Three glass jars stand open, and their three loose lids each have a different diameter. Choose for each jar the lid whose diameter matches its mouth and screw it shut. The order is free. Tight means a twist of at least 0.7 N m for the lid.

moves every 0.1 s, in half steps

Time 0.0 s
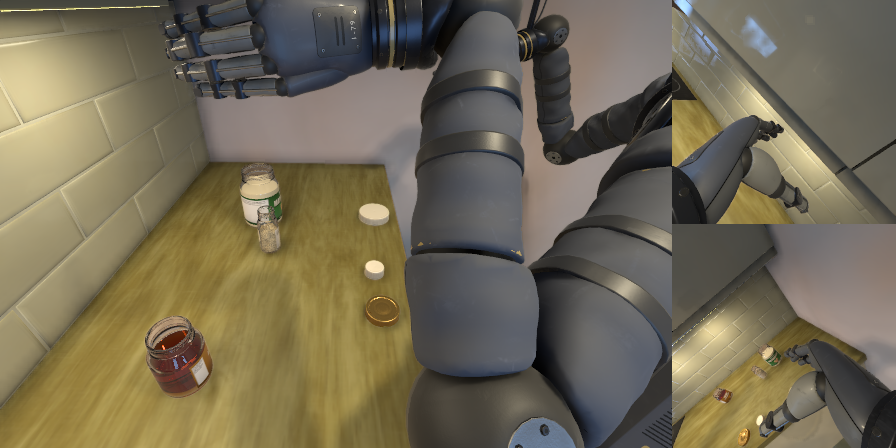C535 R568533436441536428426512567096t515488623i521606624m504606625r487607622l472604602e656582460 L474508340422518560562504579096t515512623i521394624m504394625r487393622l472396602e522554272

hold
R497506497493496498500 L498508500500504500500
R494516491485492496500 L492522502498510499500
R489528482469484493500 L484542502496518499500
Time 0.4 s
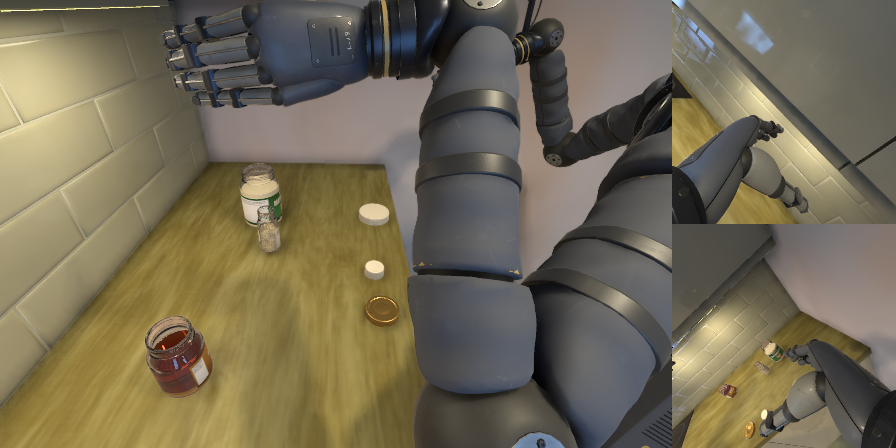C535 R567535434445532423424519562096t515488623i521606624m504606625r487607622l472604602e656584459 L473511341426520564566505575096t515512623i521394624m504394625r487393622l472396602e524559273

R486540475454478488500 L478558503493524498500
R483546471441472485500 L474566510491530498500e562582500
R484548467431470486500 L473568523491534498500e560562494
R488544468423470488500 L469566534493536498500e546540493
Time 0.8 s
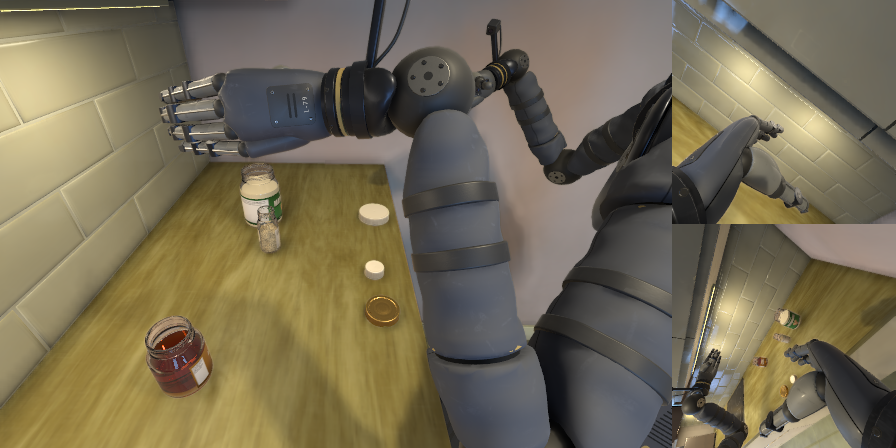C535 R564543427465496407418549529096t515488623i521606624m504606625r487607622l472604602e654592449 L468526345443525578581508558096t515512623i521394624m504394625r487393622l472396602e536576273

R491540471419472487500 L468562545493536498500e527518491
R492534477417476487500 L468556555491536498500
R493528481416480485500e513536433 L465552560491536498500
R497526486418482483500e534524455 L464548564491536496500
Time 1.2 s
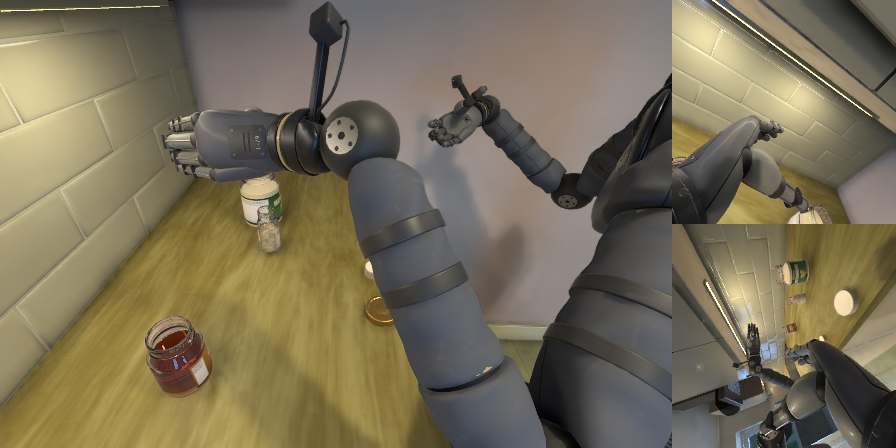C535 R563548423477443421422560480096t515488623i521606624m504606625r487607622l472604602e654602433 L461538357466531589594509533096t515512623i521394624m504394625r487393622l472396602e539577271

R498524492417484481500e540520460 L465544568491536496500
R499522496418486477500e540518462 L464542571491536498500
R498520499417486473500e537518458 L462540573491536498500
R498518499419484470500e540514468 L462540571491536496500
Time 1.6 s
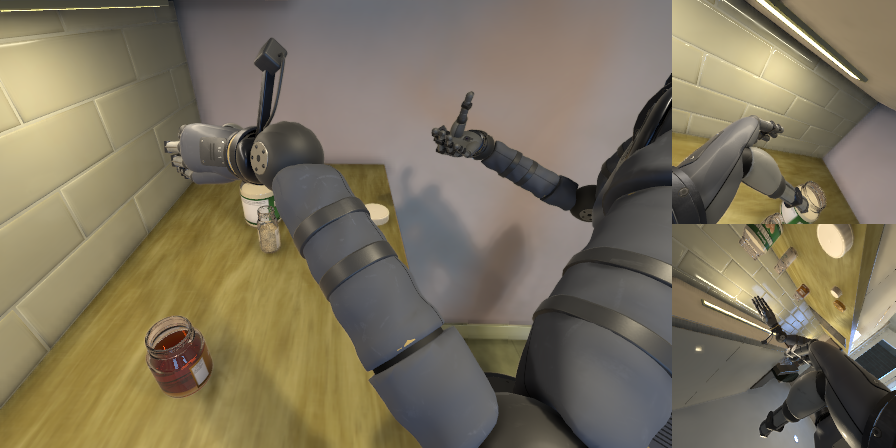C535 R563551424471414459435549442096t515488623i521606624m504606625r487607622l472604602e663606425 L456546371488536592599508510096t515512623i521394624m504394625r487393622l472396602e530566270

R497514497421482470500e537512464 L461540569489536497500e440428523
R497508497424480467500e529510460 L461546561489534497500e449464545
R495502495424476467500e527508460 L462552555491534498500
R495498495424474467500 L467562551491536498500
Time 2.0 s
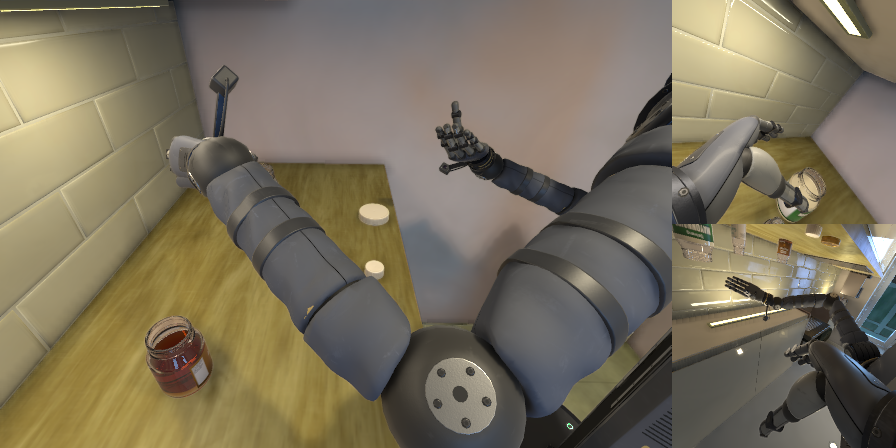C535 R561553425449414510457514411096t515488623i521606624m504606625r487607622l472604602e670608417 L447558385516543589598505480096t515512623i521394624m504394625r487393622l472396602e519558279

R492494494424474467500 L473568550489536498500
R489492497423474469500 L476568545489536498500
R485492499423474469500 L479564540491532498500
R480494503423474469500 L486554534494526499500
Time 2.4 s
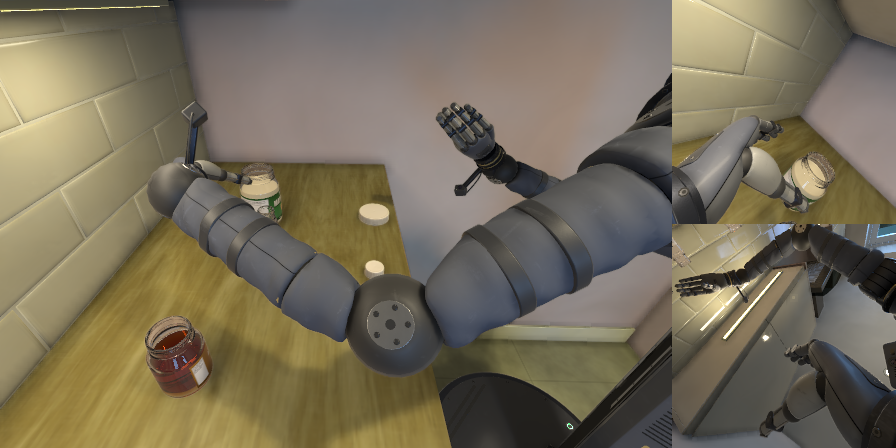C535 R557552426427445540474469409096t515488623i521606624m504606625r487607622l472604602e674608414 L443573394538547579590501456096t515512623i521394624m504394625r487393622l472396602e514565300

R475496506423474471500 L490542525494520499500
R467504508423478469500 L493524514496512501500
R458514512424482467500
R448526513428486464500
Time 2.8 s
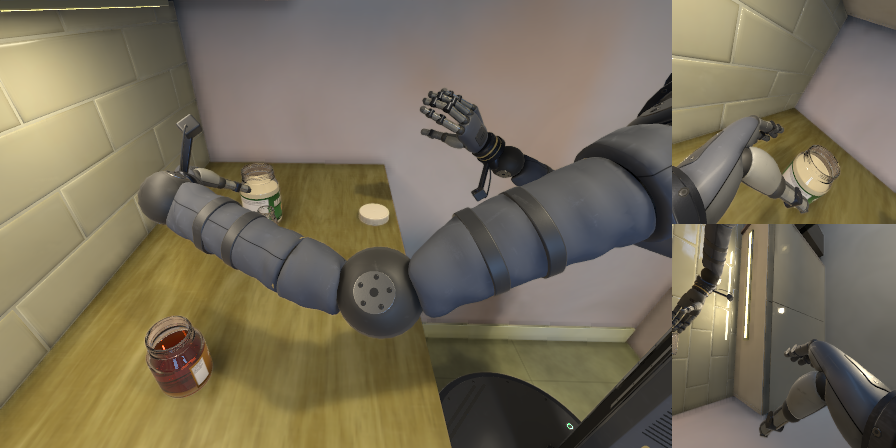C535 R548556428412490547474429435096t515488623i521606624m504606625r487607622l472604602e672608418 L443577397544549575586501449096t515512623i521394624m504394625r487393622l472396602e511565310

R438536515430488459500
R431548514438490455500
R428558515447494451500
R426562510454494445500
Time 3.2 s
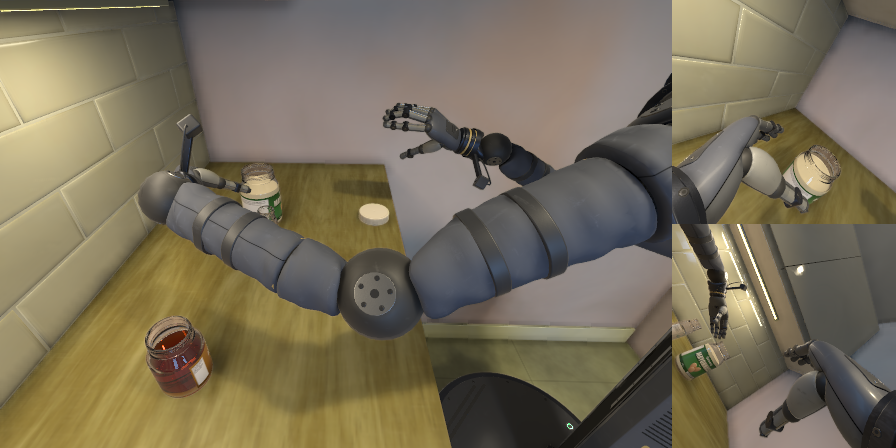C535 R533569430415539535450420467096t515488623i521606624m504606625r487607622l472604602e660604430 L442577396544549575586500450096t515512623i521394624m504394625r487393622l472396602e512565310

R429562503461492441500
R433562496468488436500e410438577
R440558490474484428500e401418577 L500500500
R455544482482478424500e396396579
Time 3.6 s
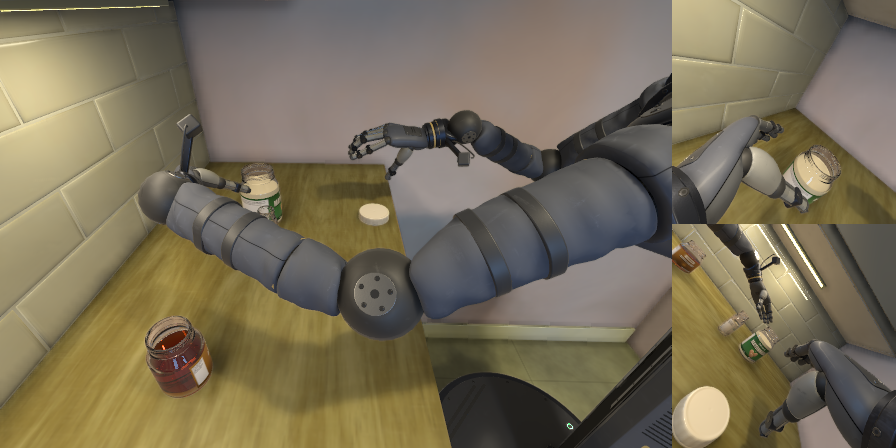C535 R521583428443581515419447477096t515488623i521606624m504606625r487607622l472604602e641591446 L442577396544549575586500450096t515512623i521394624m504394625r487393622l472396602e512565310

R472524476487472421500t500501500i500499500m500499500r500499500
R491512471490468426500t500505501i500498501r500497500l500498501 L500500500
R505506470493466438500t500516504i500492503m500495501
R514516474495470452500t500501500i500499500m500498500r500499500
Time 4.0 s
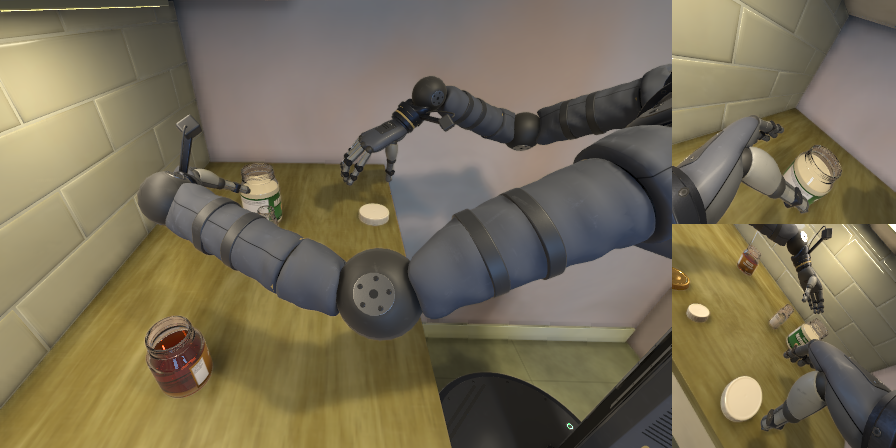C535 R521588422488599502410489458090t515497625i521601626m504603626r488604622l472602603e621570454 L442577396544549575586500450096t515512623i521394624m504394625r487393622l472396602e511565310

R516528482496476466500t500496499
R512540489497486480500t500493498
R505542497
R502530500
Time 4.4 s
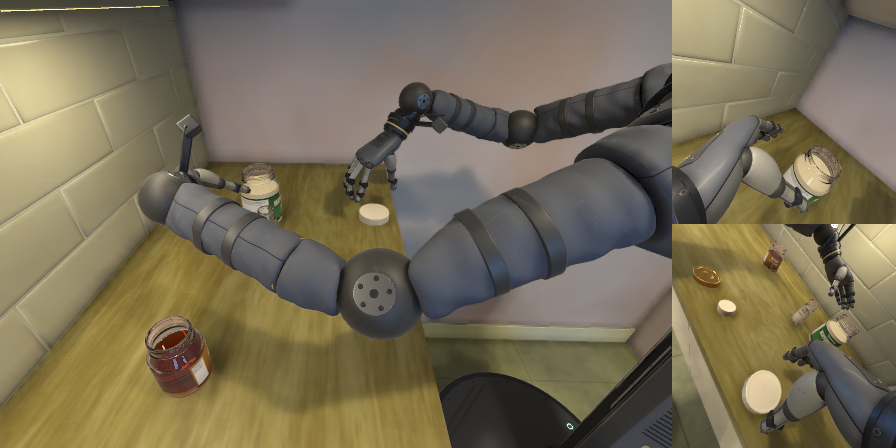C535 R524596420500600499413500451096t515491624i521599626m504604625r488604622l472602603e617568452 L442577396544549575586500450096t515512623i521394624m504394625r487393622l472396602e511565310

hold
R500502500
hold
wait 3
R502510500 L506506507
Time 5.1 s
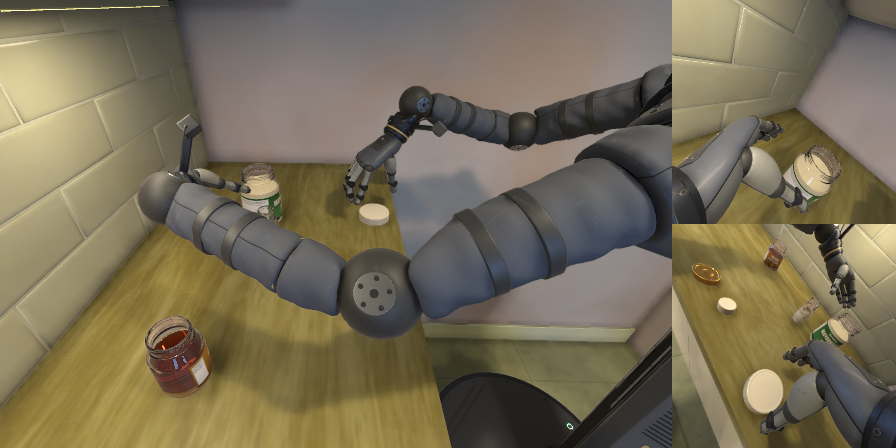C535 R523597420500600499413500451096t515490624i521599626m504604625r488604622l472602603e617569452 L442577396544549575586501450096t515512623i521394624m504394625r487393622l472396602e511565310

R502522500 L512512516
R502536501502500500500 L519522526
R502544501 L523528536
R502544501 L528534540
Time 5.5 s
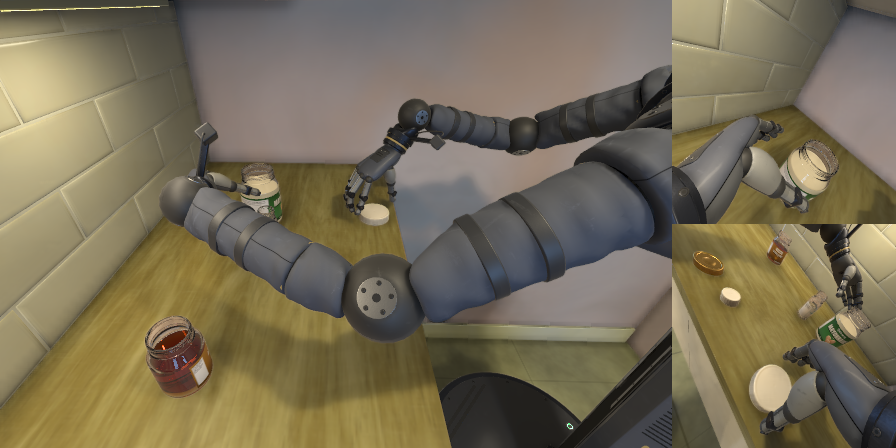C535 R524605420500600500413500451096t515490624i521599626m504604625r488604622l472602603e619572451 L446583403544549575586500450096t515512623i521394624m504394625r487393622l472396602e513568311

R502538501 L531536544
R502526500 L529534544
R502514500 L527532545
R500506500 L524528539
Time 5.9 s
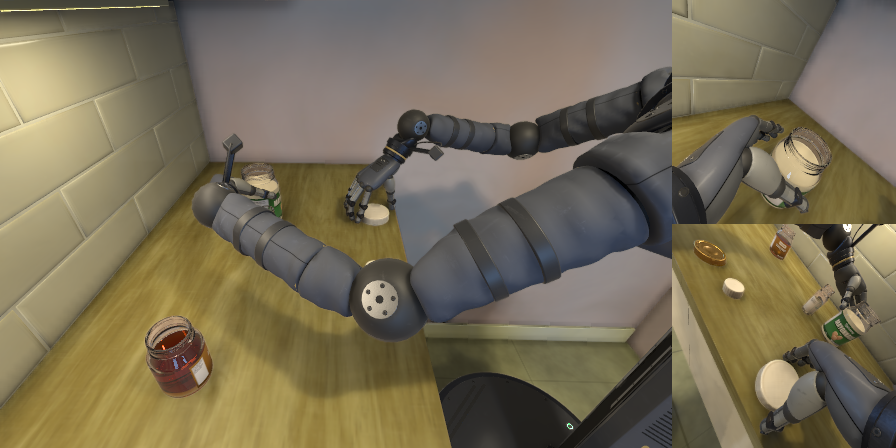C535 R524609420500600500413500451096t515490624i521599626m504604625r488604622l472602603e620574450 L452590412544549575586500449096t515512623i521394624m504394625r487393622l472396602e515573315

Rt500507501i500501499m500496500r500496500l500499501 L520522532t500496501i500504501m500504500r500504500l500503502
Rt500514501i500493499m500488500r500488500l500493503 L513514521t500489501i500511501m500512500r500512500l500509505
Rt500513500m500488500r500488500 L507510513t500489503i500505502m500503501r500506500l500504502
Rt500505500i500494499m500490500r500490500l501494503 L503504505t500497500i500502500m500502500
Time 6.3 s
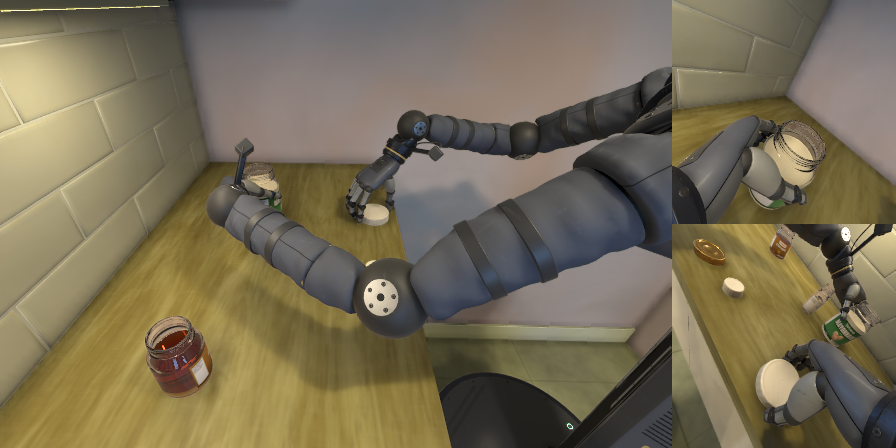C535 R524610420500600500413500451074t515503625i521592626m504592625r488593622l472596606e620574450 L455593416544549575586501450090t516505625i521399626m504400626r488402622l472402606e517575317

R500500500500502500500t500503500i500499499l501494503 L503502503t500498500i500501500m500501500r500504500l500503501
Rt500508500i500498500m500499500r500497500 Lt499480501i499516502m500508499
R500500500500498500500t501526499i500490501m500496500 Lt501459500i499521502m500511500r500505500
Rt502540494i500481500m500491499 Lt502449497i499525501m500512500
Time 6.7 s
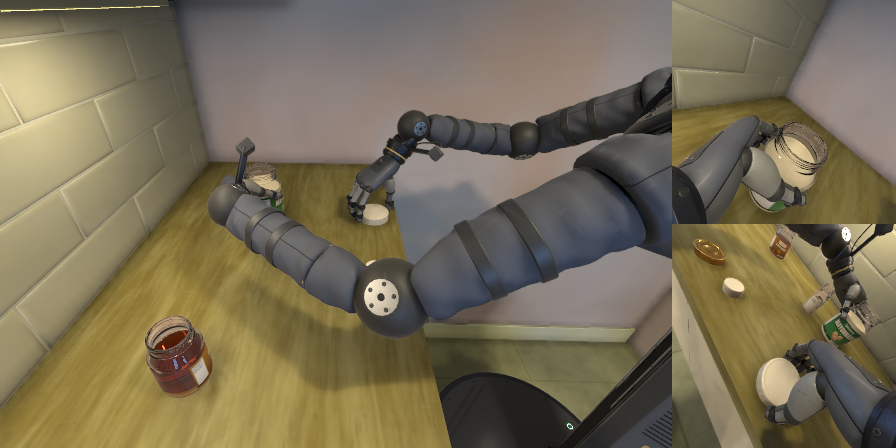C535 R524610420500600500413500451070t515507625i521593626m504592625r488589622l473591609e620574450 L455592416544549575586501450085t515505624i522402627m504407625r488406622l472405607e517575317

R500500500t502536494i499480500m500489499 L500504500m500508500
Rt502532494i499478499m500486498r500497500l500498500 Lt502451496i498524500m500510500
Rt502528496i499479500m501487499 Lm500513499r500507500
R500498500t501522497i500485500m501490499 L498500500t501455495m500514499
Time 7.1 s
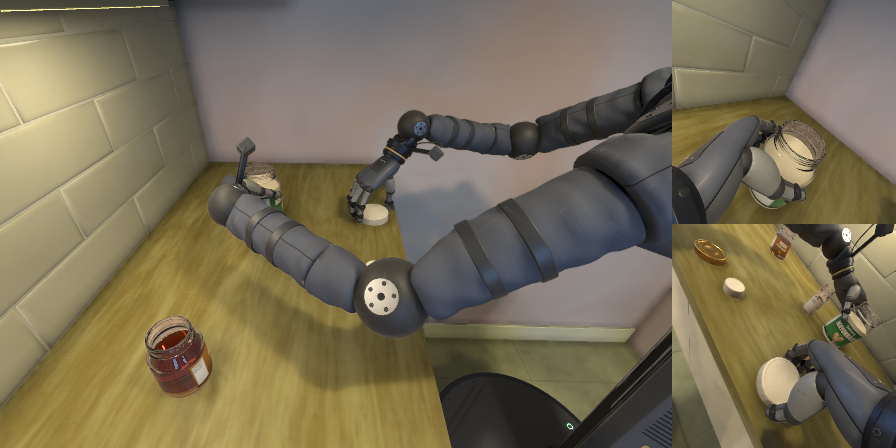C535 R524610420500600500413500451069t515508625i521592626m504591625r488586622l473588609e620574450 L455593417544549575586501449081t516501625i521405626m504404625r487407621l472405607e517575318

R500488500t500516499i500490501m501494500 L498492499500500498500
R498474500t500511500i500492501m500495500 L500480500
R499452504500496500500t500508500i499494500m500496500 L509462504500498500500
R499430506500492500500t500507500i499493500m500495500 L523444511502494500500t504457496i500521501m501513500r501506501e493486471
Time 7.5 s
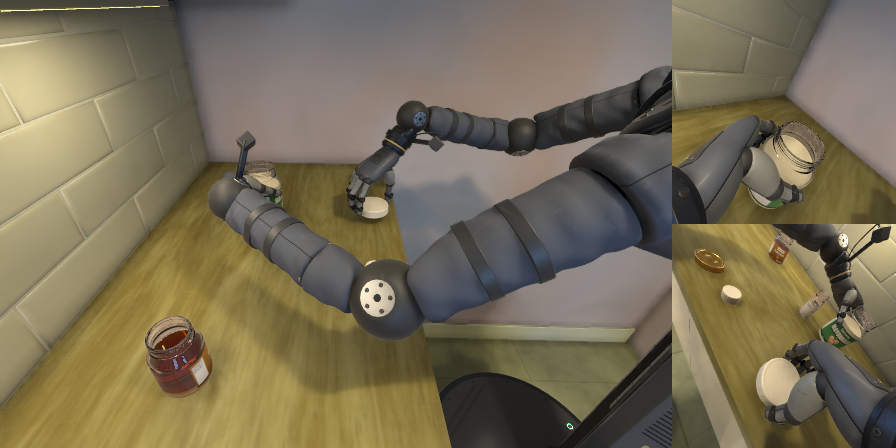C535 R523605420500600500414500450071t515506625i521592626m504591625r488586622l473588609e619572451 L456591417544550575586499450082t512501625i520405626m503404625r486406621l472405607e516574316

R500410510500488500500t501514499i499491500m500494499 L545440518502488501500
R503400512500484500500t501523498i500487500m501492499 L568448525500484502500t506458497i500520501r502507501
R500394516500480500500 L586464533500482500500
R498392519500478500500t501520499r500499500l500499500 L594476539502480500500
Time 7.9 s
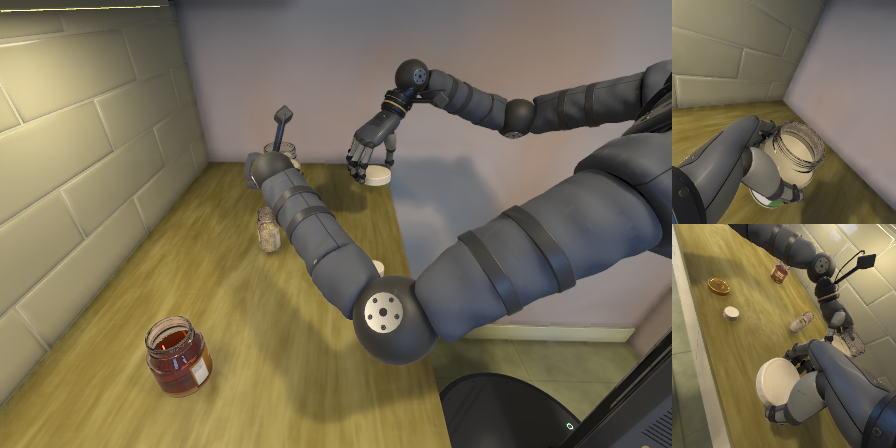C535 R523581424500600500421500438070t515506625i521592625m504591625r488586622l473588609e614562454 L470582423533551579592500461082t513501625i520404626m503404625r487406622l472405607e516573308

R496392519500478500500t501517499i499491501m500493500 L599488542502480500500
R497392521500478500500t500514500i499492501m500494500 L599488542504480499500
R496400526500478500500t500512500i499493501 L599488542502478500500
R496414534500480500500i499491501 L599492542502478500500t506458497r501506500
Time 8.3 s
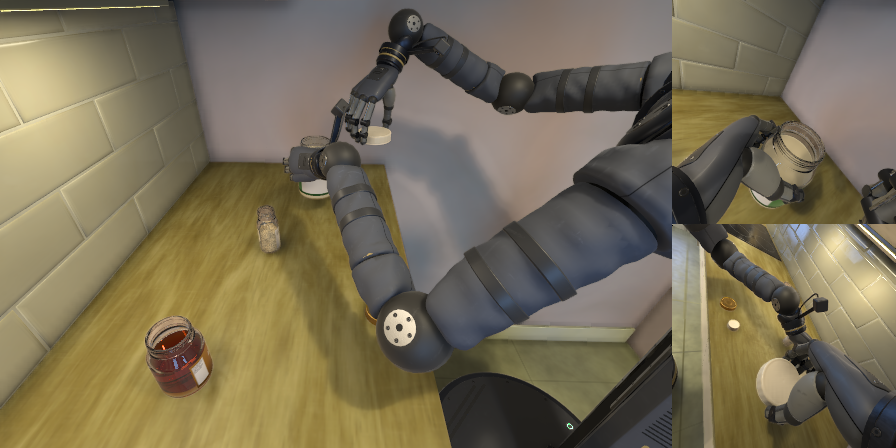C535 R521560429500600500432500426070t515506625i521592626m504591625r488585622l473587609e607547454 L490581433520550584597500477082t513501625i520404626m503404625r487406622l472405607e524584312

R492444545500480500500t501518499i499489500m500493499 L597492543502478500500
R489478558500480500500t501523498i499487500m500492499 L594498541500480500500
R488516561500480500500t501525497i500486500m501491499e488458493 L592506540500480500500
R487540557500482500500t501524498m501492500e490460492 L583516536500482500500
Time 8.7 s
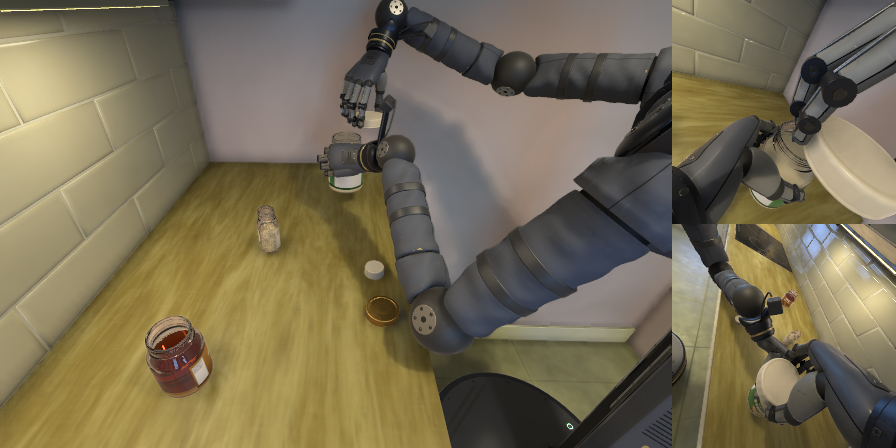C535 R519558441501600500444500417069t515507625i521591626m504590625r488585622l473587609e603535452 L509583442507550586600499492082t514501625i520404626m503404625r487406622l472405607e539596326

R492544543500486502500t501520498i500489500e490474494 L569528529500486502500
R496536528502490501500t501517499i499490500m500493499e492488492 L547536517500488502500
R499522513t501515499i499491500m500493499e497498495 L527536508
Rt500513500i499492501m500495500e500496500 L513528501
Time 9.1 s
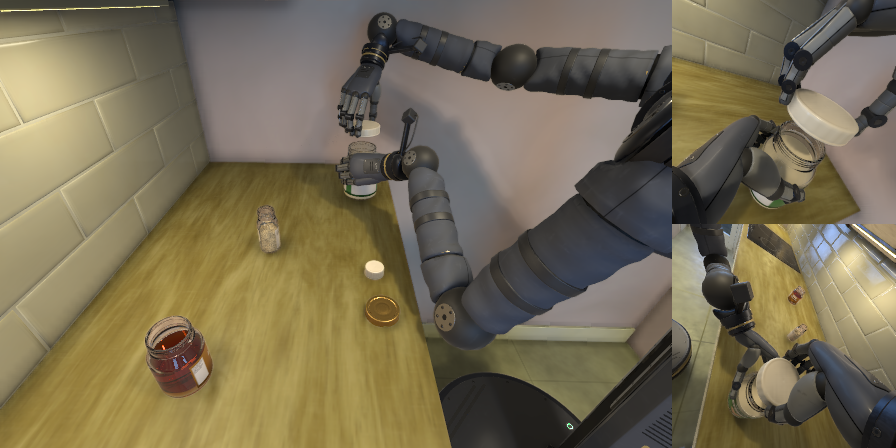C535 R518564446500600500449500414070t516506624i521592625m504590625r488585622l473587609e601532451 L517591446501550587600500499082t514501625i520404626m503404625r487406622l472405607e551602331

Rt500511500i499493501m501496500 L505518497
Rt500509500i499494501 L503510497
Rt500512500i500492501m501494500
Rt500518499i500489500m500493499 L501504498
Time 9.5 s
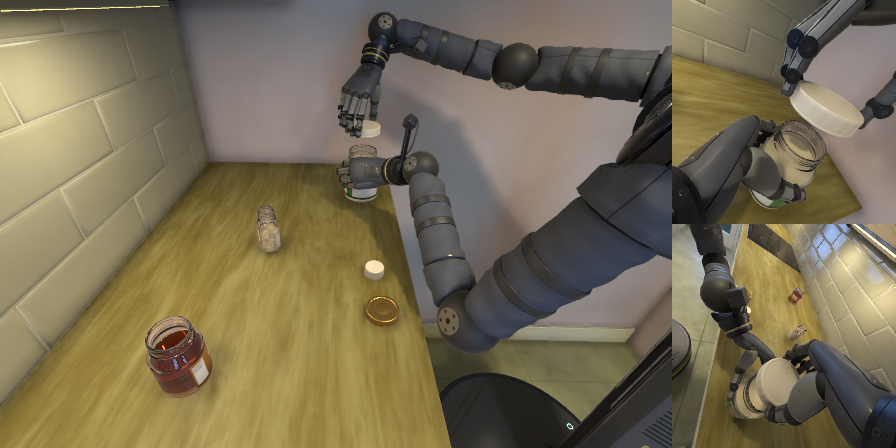C535 R518564446500600501449501414070t515506625i521592626m504591625r488585622l473587609e601531451 L518593446501550587600501499082t516501625i521404626m504404625r487407621l472405607e552603331

Rt501521498i499487500m500492499
Rt501523498i499487500 L500504498
Rt501521498i499488500
Rt500518499i500490500m501493500 Lt502459497r500506500
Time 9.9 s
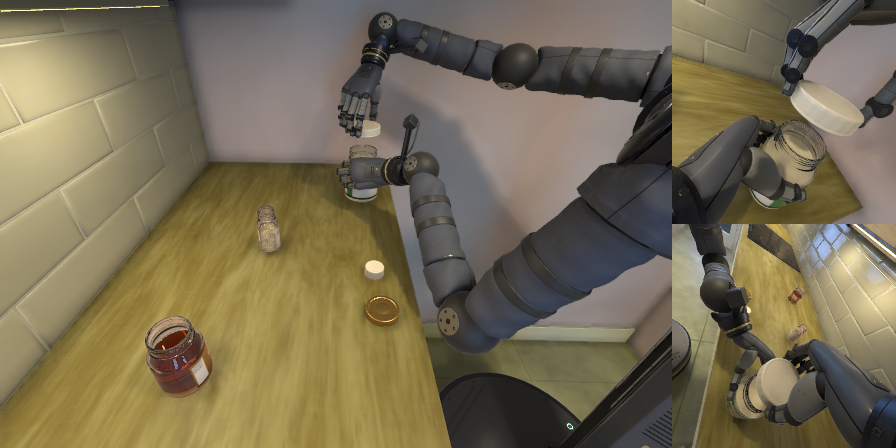C535 R518564446500600501449501414069t515506624i521591625m504590625r488585622l473587609e601531451 L518593446501550587600501499082t517501625i522404626m504404625r488407621l472405607e552603331

R500502500t500514500i500492501m501494500
R501512504501500504500t500512500i499493501m501495500
R502524508502500508500t500511500e522520522 Lt502460497r500504501
R506536507505500511500t500514499i499490500m501494499e535528533 Li498519501m500512500
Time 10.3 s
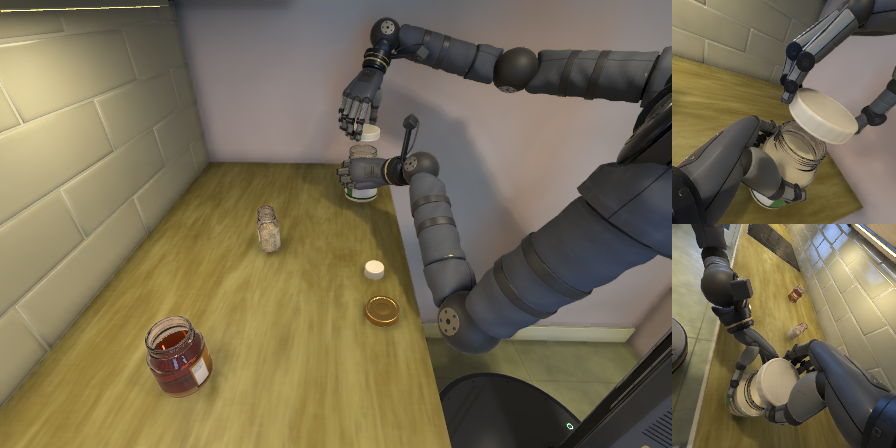C535 R518567447496600502449500414070t515506625i521592626m504591625r488585622l473587609e603534453 L518593445501550587600501499082t517501625i521405626m504404625r487407622l472405607e552603330

R508542500507498513500t501521498i499487500m501492499 Lt501460497r500505501
R505538497507498511500t501523498i500487500
R501528498504500507500t501521499i500488500
R500518498t501518499i499491500m500494500 Lt501461497
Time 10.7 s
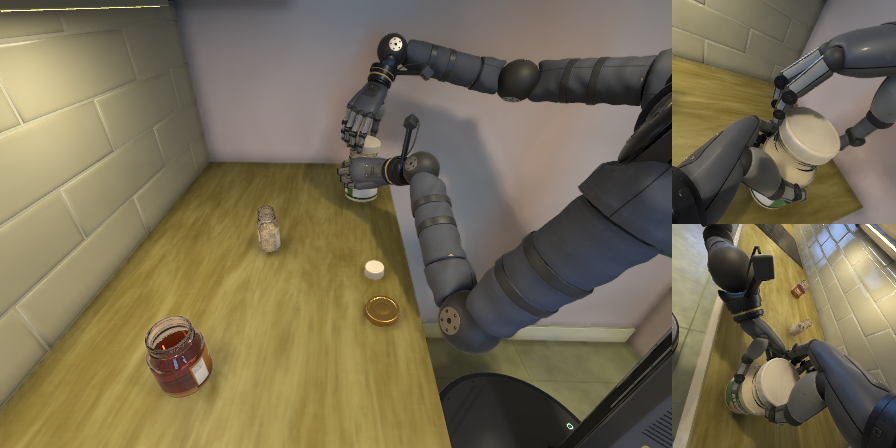C535 R519575447489599506450500414070t515506624i521591626m504590625r488585622l473587609e609540458 L518593446501550587600501499082t517501625i521404626m504404625r487407622l472405607e552603330

R498512500t501515499i499492500
R495506503t500513500i499493500m500495500
R489502505t500511500i499494501 Lt500462498r501505500
R489500505497500495500t500509500m501496500
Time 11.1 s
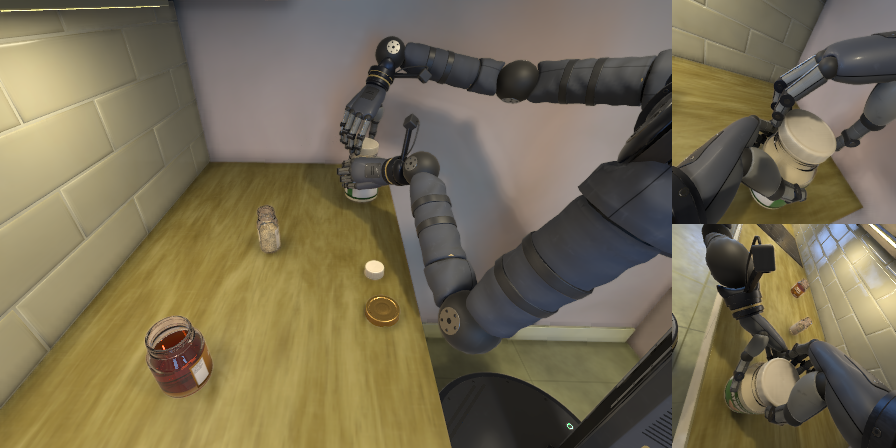C535 R518576448490599505450500414070t516506624i521592626m504590625r488585622l473587609e608541457 L518593446501550587600501499082t517501625i521404626m504404625r487407622l472405607e552603330

R493502504493500489500
R494502501492500485500t499513500i500492500m500495500
R496502501494500485500t499518499i499489500m500493499
R498504500t499520499i499488500e486478485
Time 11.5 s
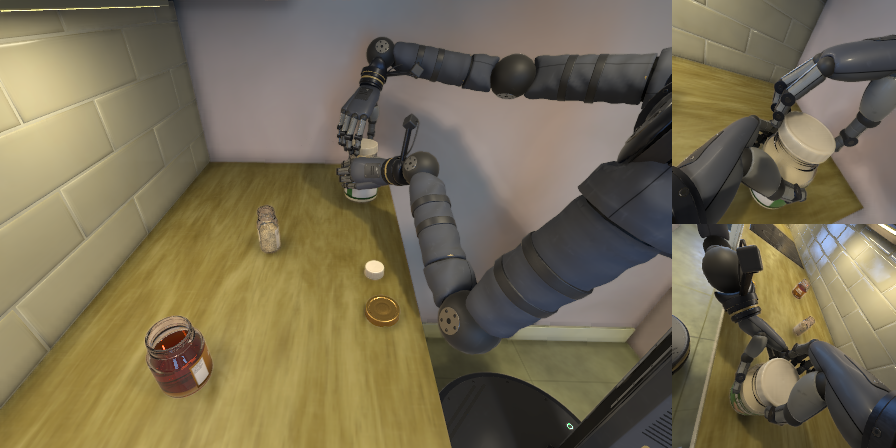C535 R517577448500600500450500414070t515506624i521591625m504590625r488585622l473587609e602537451 L518593446501550587600501499082t516501625i521404626m504404625r488407622l472405607e552603330

R502504500500500498500t500519499i499489500
R502504501t500517499i500491500 Lt499463498i499518501r500506500
R502506500t500515500i500492501m501494500
Rt500513500i500493501m501495500
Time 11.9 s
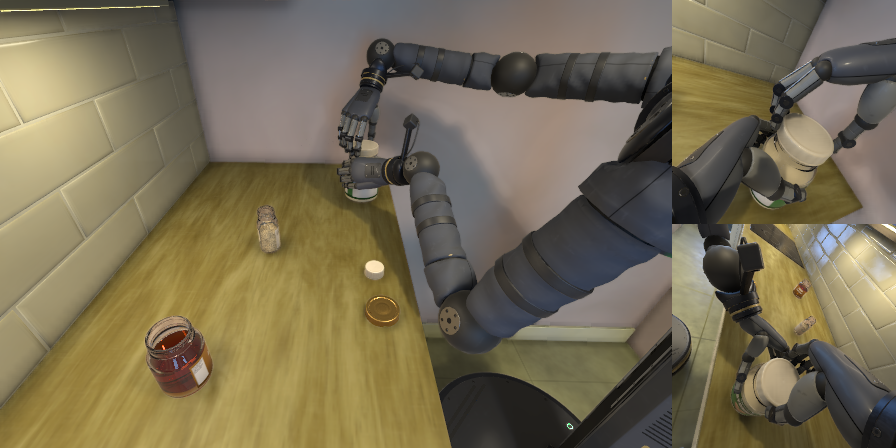C535 R518577448500600500450500414070t515506625i521592626m504590625r488585622l473587609e602536452 L518593446501550587600501499082t516501625i521405626m504404625r487407621l472405607e552603330

Rt500512500 Lr501504501
Rt501514499i499491500
Rt501520498i499488500m500492499 Lt499464498i499517501m500511500r501505501
Rt501521498i499487500
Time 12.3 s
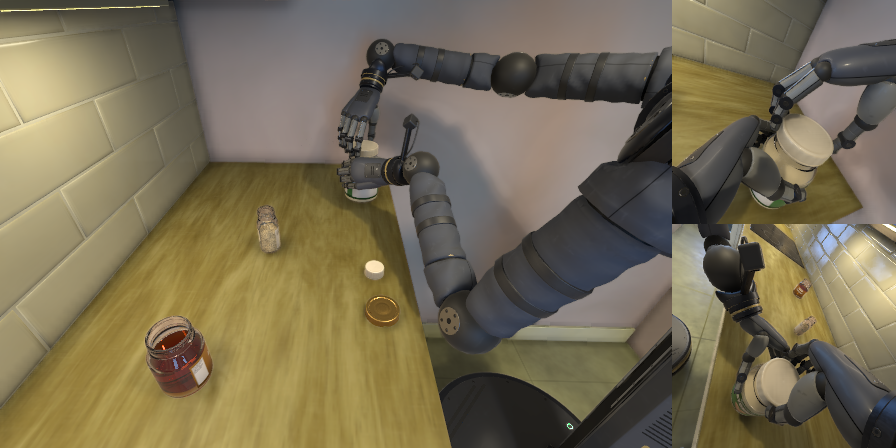C535 R518577448500600500450500414070t515506624i521592625m504590625r488585622l473587609e602536452 L518593446501550587600501499082t516501625i522405626m504404625r488407622l472405607e552603330

R500504500t501519499i499488500 Lt498465498
R498508500t501515500i499492501m501495500 Lr500505500
R498510500t501512500i499493500m501496500
R500508500500506500500t500510500i499494500 Lt499460497i498519501m501512500
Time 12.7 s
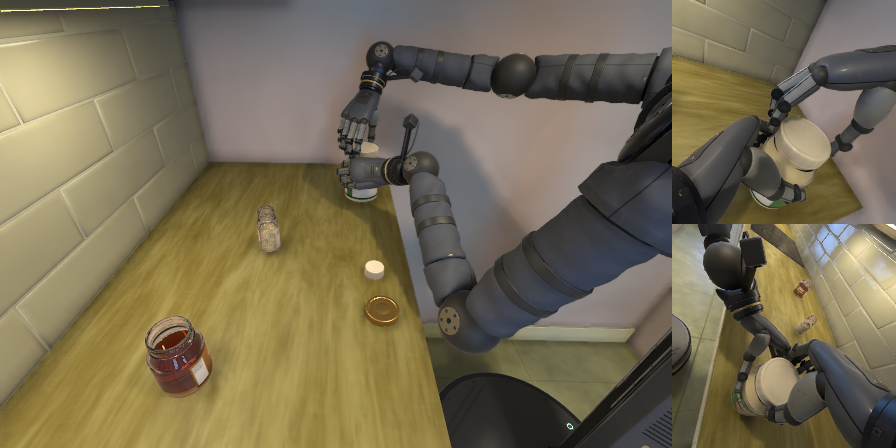C535 R518579448500600500449500414070t516506624i521592625m504590625r488585622l473587609e602537451 L518593446501550587600501499082t516501625i522405626m504404625r488407622l472405607e552603330

R500506500500530500500t499511500i499492501m500495500e534512537 Lt499456496i498521501m501514500r501506500
R500506502500556500500t500513500i499492501 Li498522501r501507500
R502506501500572500500t500513500 Lt499455495m500514500
R502506501500582500500t500516499i500491500m500494499
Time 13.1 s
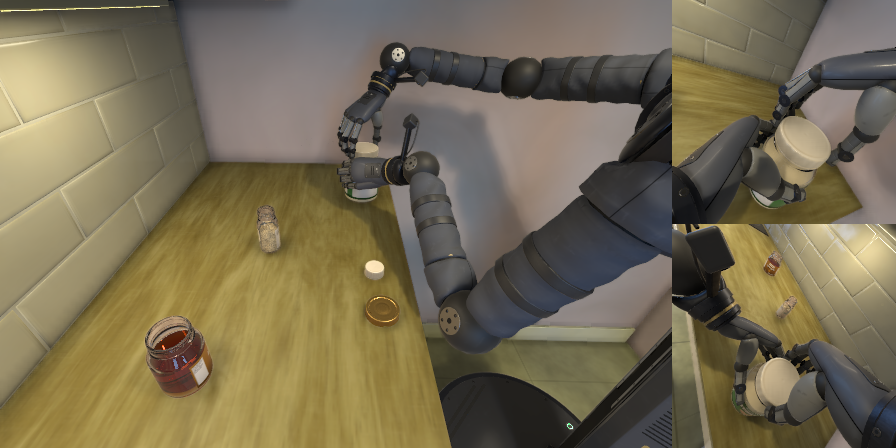C535 R518579448500600501419501442070t516506625i521592626m504590625r488585622l473587609e612539461 L518593446501550587600501499082t516501625i521405626m504404625r488407621l472405607e552603330

R500506500500586500500t500519499i500489500
R500506498498586500500t500520499m501493500
R500506498498586500500t500518499i499490500m501494500
R500506498500588500500t500515499i499492500m501495500
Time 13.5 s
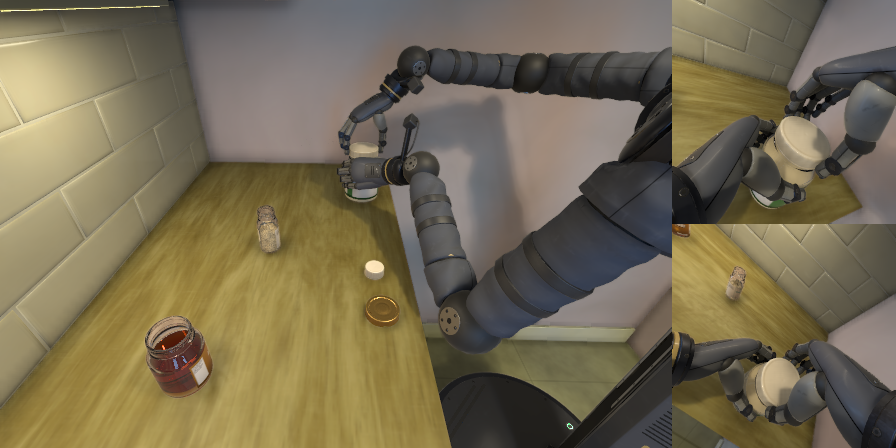C535 R518579447500600500400500501070t515506624i521591625m504590625r488585622l473587609e620538467 L518593446501550587600501499081t516501625i521404626m504404625r488407621l472405607e552603330

R498506499500594500500t501513500i499493501m500495500
R497506497500598500500t501511500i499494501
R497506497500600500500t501510500i499495500m500496500
R496506499500602500500t501512500i500493500
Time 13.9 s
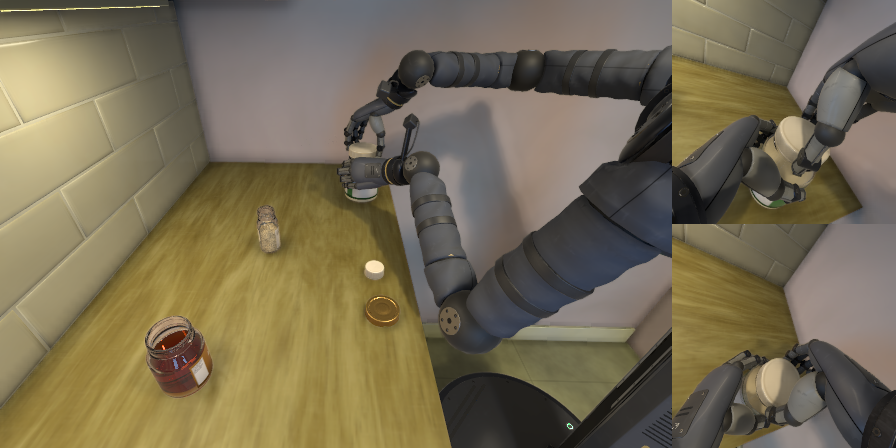C535 R518579447500600499425500566070t515505624i520591625m504590625r488585622l473587609e614535463 L518593445501550587600501499081t516501625i521404626m504404625r488407621l472405607e552603330

R496504499502604500500t501515500i500491500m501495500
R496504499501604498500t501515500i500493501e429486427
R496506499500602498500t502513500e427468419
R498504499502584500500t501507500i500497500m500498500
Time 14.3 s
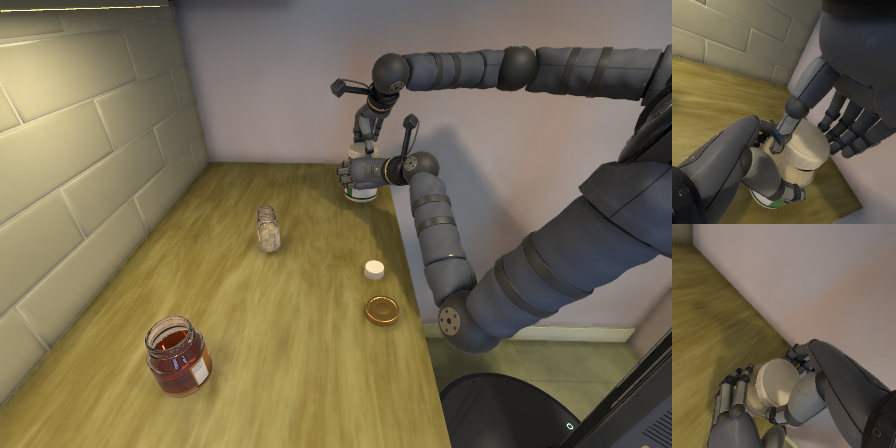C535 R518579446500600500489500599070t514505624i521591626m504590625r488585622l473587609e599532449 L518593445501550587600501499081t516501625i521404626m504404625r488407621l472405607e552603330

R498504500502550500500t501501500i500499500m500499500
R499504502t500499500i500501500m500501500r500502500l500502500
R499502502500500500500t500497500i500502500m500503500r500503500l500503500
R500502502500478500500t501497500i500504500m500504500r500505500l501502500e513492521
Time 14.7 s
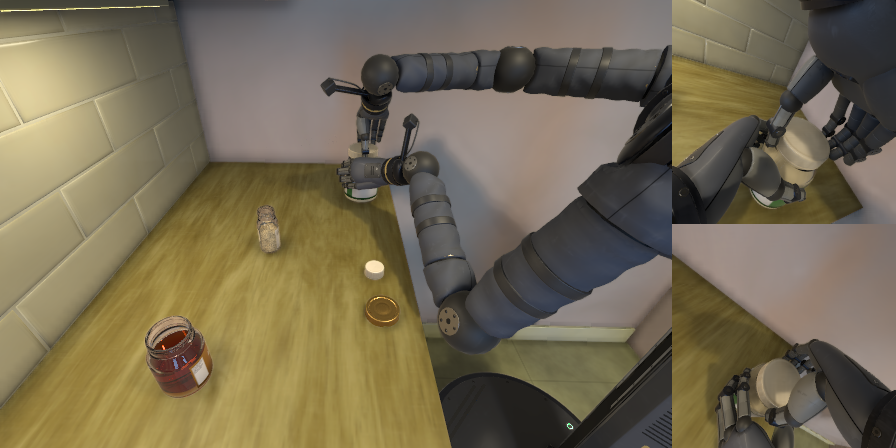C535 R518580446500600500500500600075t514502624i521593625m504592625r488587622l473590609e595532443 L518593446501550587600501499081t516501625i521404626m504404625r488407621l472405607e552603330

R499500502500440500500t501493500i500507500m500507500r500510500l500507498
R500498502500410500500t501492500i500507500m500507500r500512500l499510496
R502500501500400500500i500503500e566496577
R502500501500398500500 Le506504501
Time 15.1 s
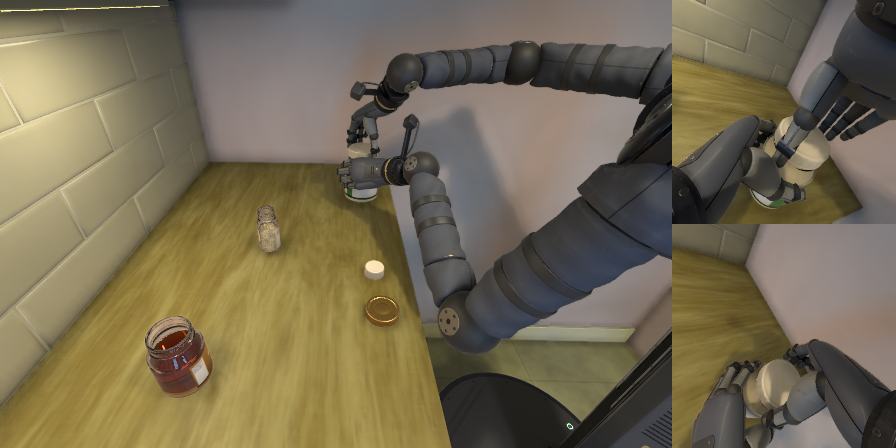C535 R518580447500600501440500580088t516497625i521600625m504599625r488600622l472599605e606530456 L518593446501550587600501499081t516501625i521404626m504404625r488407621l472405607e552603330

R502500500498398500500t499497500
R502498500498400500500t499497500
R502502500498402500500t500499500
R499500502498404500500e534508523
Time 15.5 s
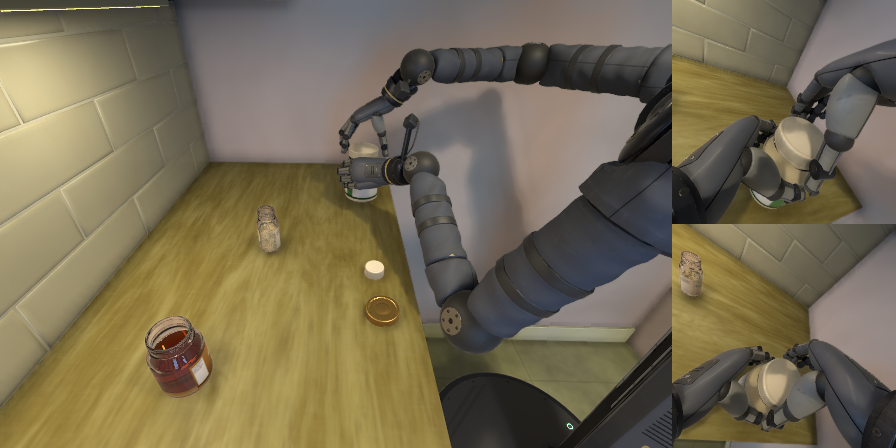C535 R518580447501600500402501520091t515493624i521599625m504600625r488600622l472600605e618532466 L518593446501550587600501499081t516501625i521404626m504404625r488407621l472405607e553603331

R499500502498410500500t500501500
R498498500500414502500
R498500500500416502500
R498500500500416500500
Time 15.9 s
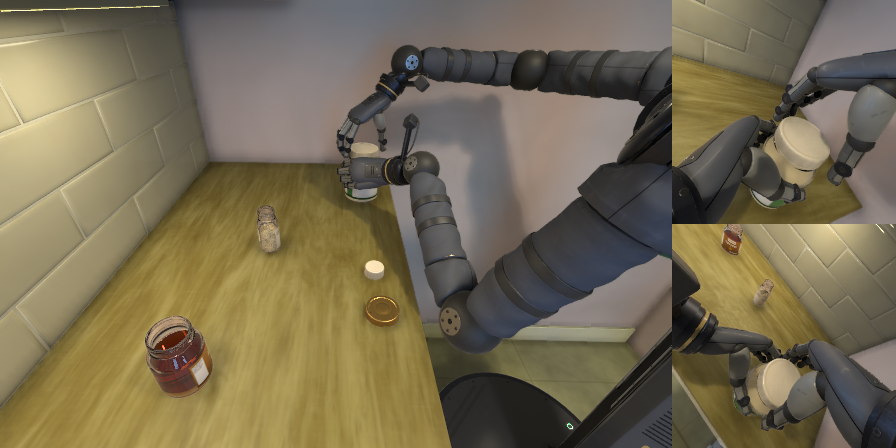C535 R518579447500600501409500458091t515494625i521599625m504600625r488600622l472600605e618536466 L518593446501550587600501499081t516501625i521404626m504404625r488407621l472405607e552603331

R498500500498416500500
R498500500500416500500
R500502500500422500500t500504500i501496500m500495500r500496500l500497502
R500502498500448500500i501496500l500496502
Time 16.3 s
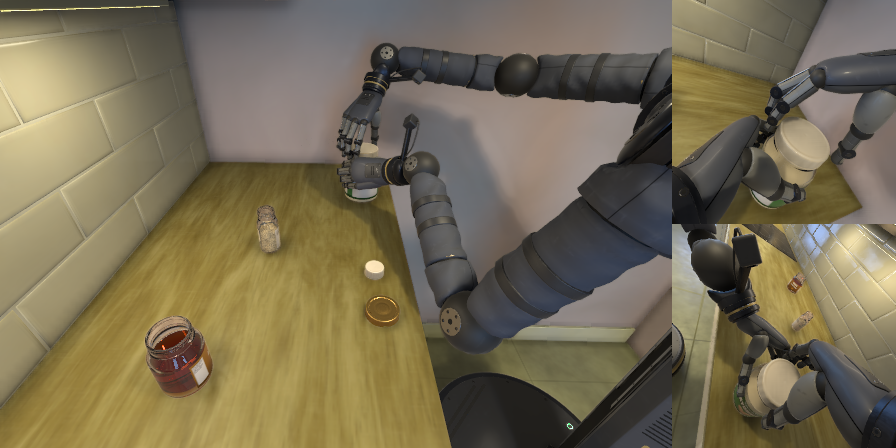C535 R518579447500600499447499415086t515496625i521597626m504597625r488598622l472598605e606537456 L518593446501550587600501499081t516501625i521404626m504404625r488407621l472405607e553603331

R500500498502476500500t500504500i500496500m500495500r500495500
Rt500504500i500496500m500495500r500495500l501497501
R501500504502502500500t500504500i500496500m500495500r500495500l501496502
Rt500504500i500496500m500495500r500495500
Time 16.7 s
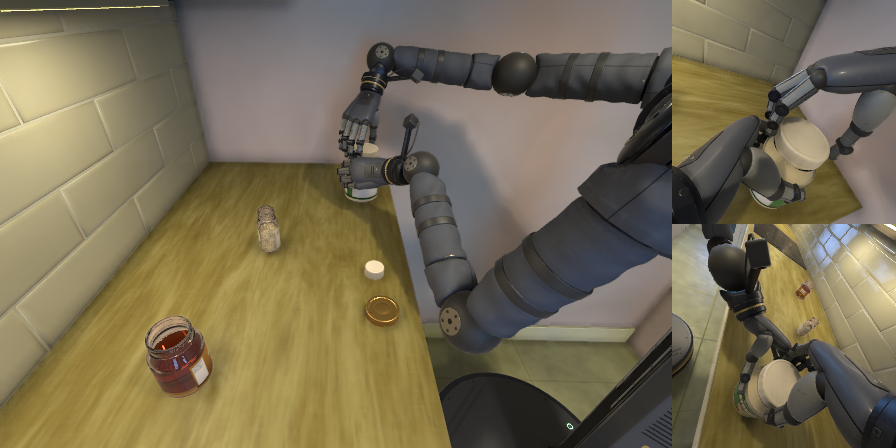C535 R519579447500600500451500413076t515501625i521592625m504592625r488593622l473594607e603536453 L518593446501550587600501499081t516501625i521404626m504404625r488407621l472405607e552603331

R499502502500510500500t500504500i500496500m500499500r500495500l500494502
R498502500500536500500t500504500i500501500r500495500l500491502e543504541
R500502500500566500500t500507500i500496500m500498500l500496501
R502500501500582500500t500524499i499487500m500492500 Lt499457496i499522501r500508501
